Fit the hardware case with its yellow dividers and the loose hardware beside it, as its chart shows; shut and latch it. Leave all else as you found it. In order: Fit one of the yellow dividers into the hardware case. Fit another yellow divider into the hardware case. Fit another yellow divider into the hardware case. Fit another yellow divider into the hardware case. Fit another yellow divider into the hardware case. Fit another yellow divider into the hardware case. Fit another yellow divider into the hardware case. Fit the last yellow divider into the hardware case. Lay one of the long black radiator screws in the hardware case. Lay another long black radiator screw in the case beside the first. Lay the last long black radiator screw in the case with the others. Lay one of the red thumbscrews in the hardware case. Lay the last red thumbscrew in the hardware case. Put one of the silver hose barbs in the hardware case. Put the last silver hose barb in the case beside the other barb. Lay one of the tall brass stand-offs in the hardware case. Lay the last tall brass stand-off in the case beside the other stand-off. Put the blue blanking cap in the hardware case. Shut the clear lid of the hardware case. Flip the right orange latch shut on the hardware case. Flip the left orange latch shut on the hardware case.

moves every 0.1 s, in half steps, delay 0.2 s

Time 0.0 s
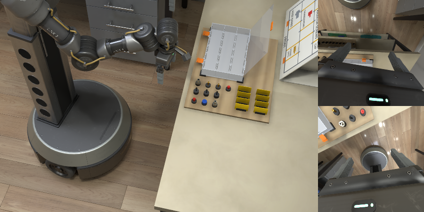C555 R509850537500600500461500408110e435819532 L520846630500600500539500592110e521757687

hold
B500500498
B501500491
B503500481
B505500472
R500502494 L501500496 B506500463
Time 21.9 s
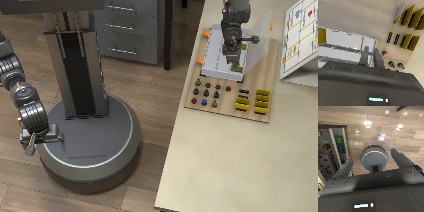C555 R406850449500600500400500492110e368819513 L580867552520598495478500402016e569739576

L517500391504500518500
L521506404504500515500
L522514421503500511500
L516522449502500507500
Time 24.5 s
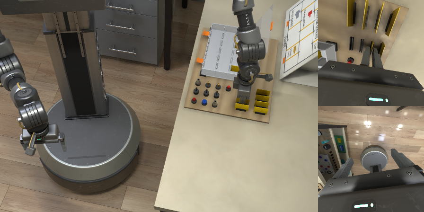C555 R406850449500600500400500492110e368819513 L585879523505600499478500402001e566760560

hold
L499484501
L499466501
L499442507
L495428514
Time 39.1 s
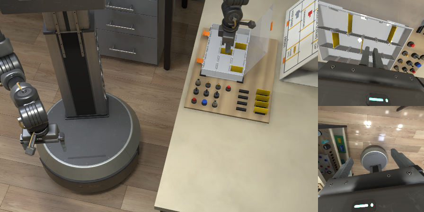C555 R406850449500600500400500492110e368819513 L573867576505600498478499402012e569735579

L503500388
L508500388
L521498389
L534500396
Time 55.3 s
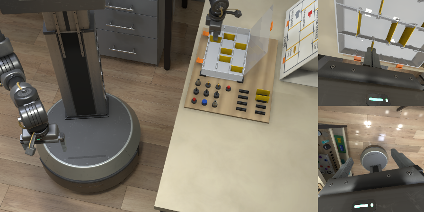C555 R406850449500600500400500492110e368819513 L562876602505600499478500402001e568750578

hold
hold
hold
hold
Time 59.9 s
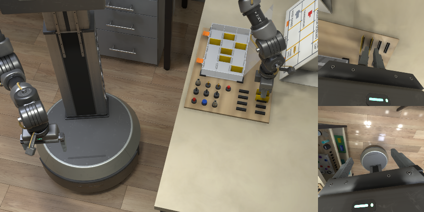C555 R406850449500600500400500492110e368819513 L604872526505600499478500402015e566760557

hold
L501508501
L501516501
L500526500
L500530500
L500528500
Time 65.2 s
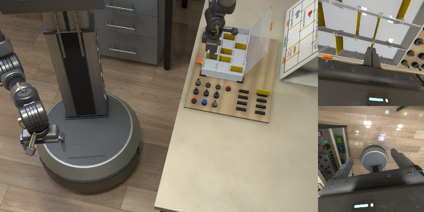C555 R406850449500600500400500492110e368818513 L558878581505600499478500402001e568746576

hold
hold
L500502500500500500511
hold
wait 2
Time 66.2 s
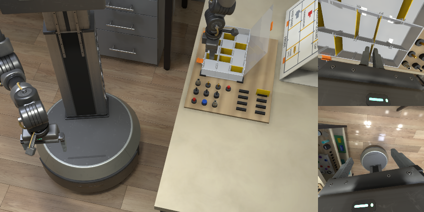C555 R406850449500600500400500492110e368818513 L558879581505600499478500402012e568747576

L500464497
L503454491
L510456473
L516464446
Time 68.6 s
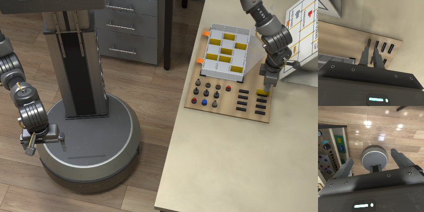C555 R406850450500600500400500492110e368818513 L608870533499600500478500402015e566761558

hold
L499500501
hold
hold
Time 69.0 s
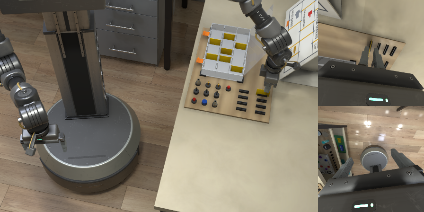C555 R406850449500600500400500492110e368818513 L609872533500600500478500402015e565762557

L500508500
L501516499
L500526500e493520482
L501530501
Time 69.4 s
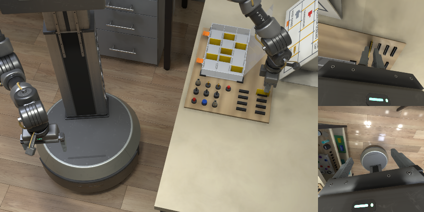C555 R406850449500600500400500492110e368818513 L609874533500600500478500402015e565764556

L500526500
L500518500
L500508500
hold
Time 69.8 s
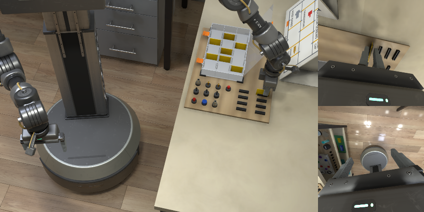C555 R406850449500600500400500492110e368818513 L609878533500600500478500402015e563768554

hold
L500498500500500500485
hold
hold
hold
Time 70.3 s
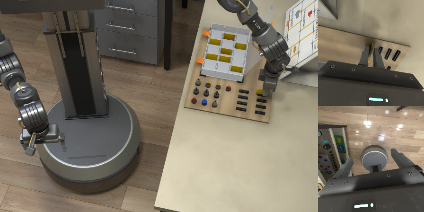C555 R406850449500600500400500492110e368818513 L609879533500600500478500402009e563769553

hold
hold
L499486501
L500470500
L497444497
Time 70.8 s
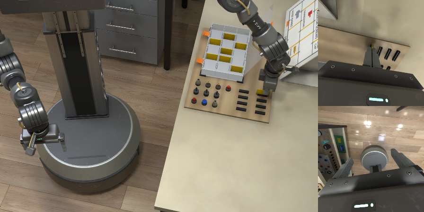C555 R406850449500600500400500492110e368818513 L609878533500600500478500402001e563768553

L493428493
L487432482
L478454473
L461478468
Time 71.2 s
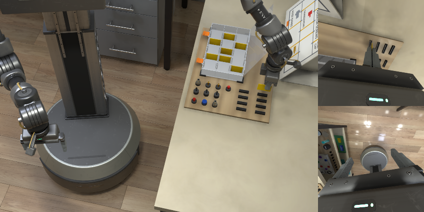C555 R406850449500600500400500492110e368818513 L608868533500600500478500402001e566759558

L444494474
L422500491
L405500511
L397498531
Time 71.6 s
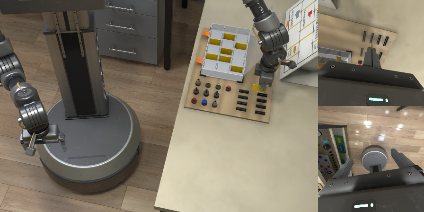C555 R406850449500600500400500492110e368818513 L598864527500600500478500402001e568752562

L399498544
L407498561
L418500573
L430500586
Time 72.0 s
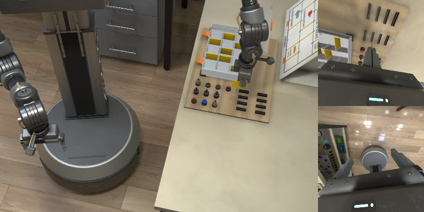C555 R406850449500600500400500492110e368818513 L580863533500600500478500402001e569746569

L440500593
L446500598
L452502595
L457504587
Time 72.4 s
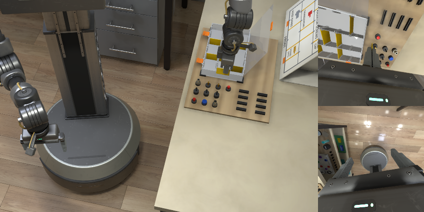C555 R406850449500600500400500492110e368818513 L567864550500600500478500402001e569738576

L466508573500500500500
L475516551
L483518531
L493512513
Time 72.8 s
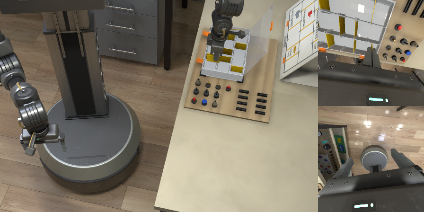C555 R406850449500600500400500492110e368818513 L558865568500600500478500402001e569734579

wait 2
L500500500
hold
L500502500
L500506500
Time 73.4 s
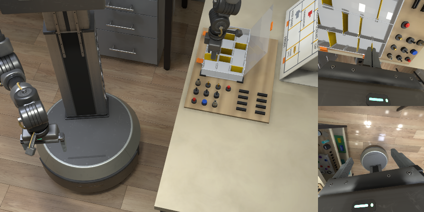C555 R406850449500600500400500492110e368818513 L557867569500600500478500402001e569736579

L500512500
L500516500
L500522500
L500532500
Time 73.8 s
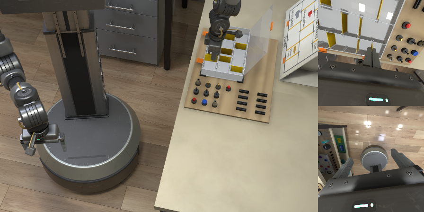C555 R406850449500600500400500492110e368818513 L558869569500600500478500402001e569737578

L500536500
L500534500
L500528500
L500520500
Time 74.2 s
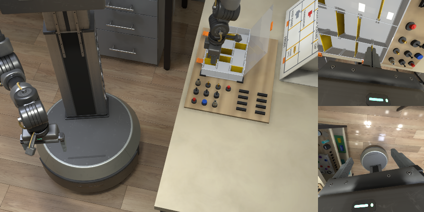C555 R406850449500600500400500492110e368818513 L558876569500600500478500402001e569744576

L499510501
L500504500
L500502500
hold
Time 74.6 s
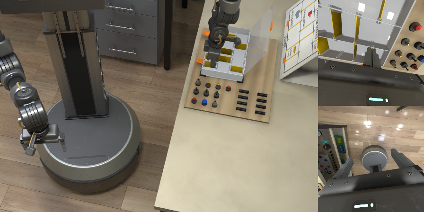C555 R406850449500600500400500492110e368818513 L558878569500600500478500402001e569746575

hold
L500500500
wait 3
L500500500500500500511
hold
hold
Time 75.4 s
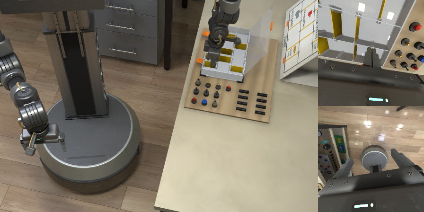C555 R406850449500600500400500492110e368818513 L558878569500600500478500402001e569746575

L500500500
L500496500
L500484500
L499470499
L496460496
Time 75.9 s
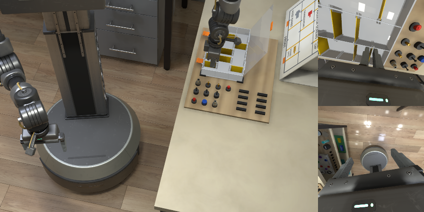C555 R406850449500600500400500492110e368818513 L558877569500600500478500402012e569745575

L488456483500500500503
L477462461
L464472437500500500505
L452486420
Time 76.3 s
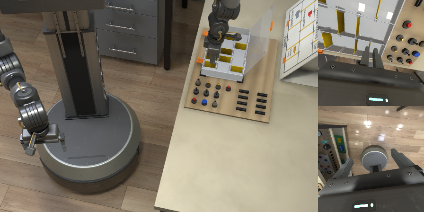C555 R406850449500600500400500492110e368818513 L556869566500600500478500402015e569738577

L448494410500500500503
L446502409
L451508416
L458516428
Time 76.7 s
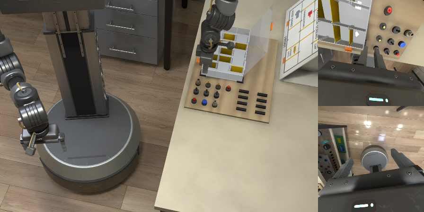C555 R406850449500600500400500492110e368818513 L546867549500600500478500402020e569744573

L468522447
L481526468
L490524485
hold
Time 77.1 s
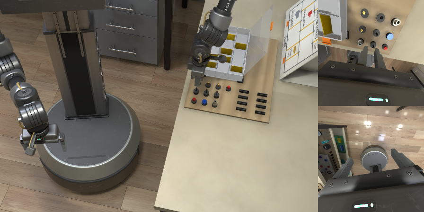C555 R406850449500600500400500492110e368818513 L539871538500600500478500402020e568753566

hold
hold
L500506500
L503514500
L503522500
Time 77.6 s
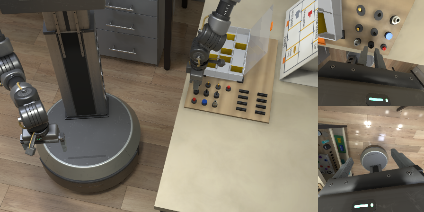C555 R406850449500600500400500492110e368818513 L539873537500600500478500402020e568755565

L501526501
L500524500
L499516501
L500506500
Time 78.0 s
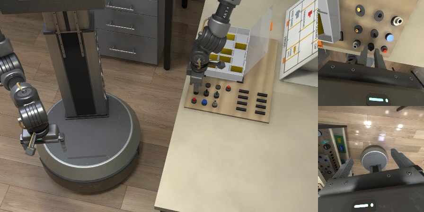C555 R406850449500600500400500492110e368818513 L539877537500600500478500402020e567757564

hold
hold
L500500500500500500480
hold
hold
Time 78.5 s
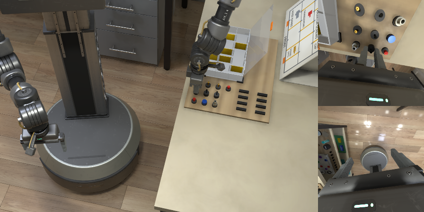C555 R406850449500600500400500492110e368818513 L539879537500600500478500402020e567759564

hold
hold
hold
hold
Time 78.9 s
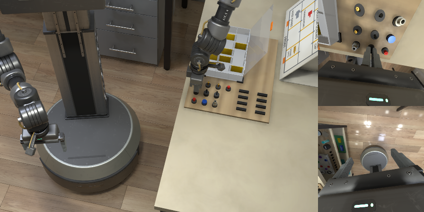C555 R406850449500600500400500492110e368818513 L539879537500600500478500402005e567759564

hold
L499486499
L499468501
L506444506
L513430515
L532434534499500496500
L550450552498500493500
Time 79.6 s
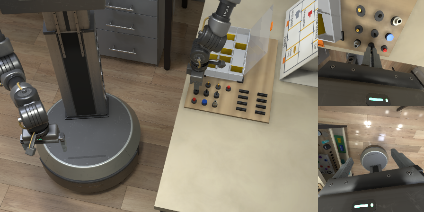C555 R406850449500600500400500492110e368818513 L540873537500600500478500402005e568755566

L567472568498500487500
L577488578497500486500
L583498581496500485500
L583500581497500486500
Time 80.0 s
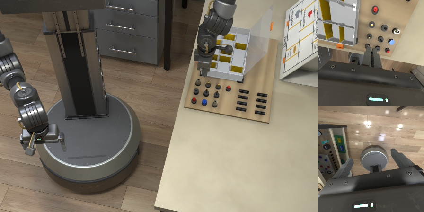C555 R406850449500600500400500492110e368818513 L550863549506600499478500402005e569738576

L582498582497500486500e496470527
L583498584497500486500e496478524
L582498582497500486500e497488514
L582500582497500486500
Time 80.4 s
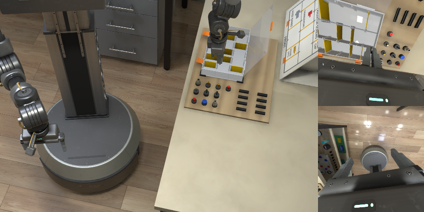C555 R406850449500600500400500492110e368819513 L567863565516599497478500402005e568732581

L576502577496500485500
L569506567496500485500
L554514553497500489500
L539524540
